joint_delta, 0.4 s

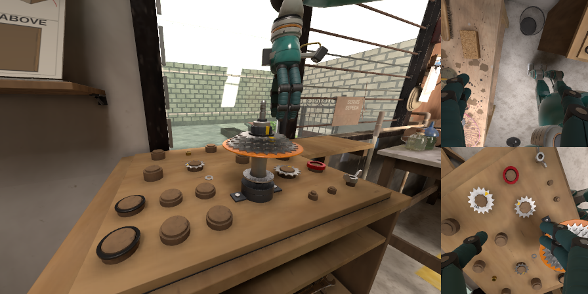R joints 99 98 -64 116 105 -93 -102, 428 -350 160, -2 -1 -100, -82 57 1, 78, tips 0 -49 146, 12 45 147, -12 45 147. L joints 60 137 -7 111 -39 102 -64, 301 367 361, 0 0 -100, 0 -100 0, 126, tips 0 75 145, 12 -74 147, -12 -74 147. Torso joints 404. Base. Head -30 16. Camera 179 -47 179, 83 -48 -27, -50 -87 0

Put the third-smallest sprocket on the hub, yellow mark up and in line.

R403496462370457593329495t500504500i500500499m500500500 B500500500
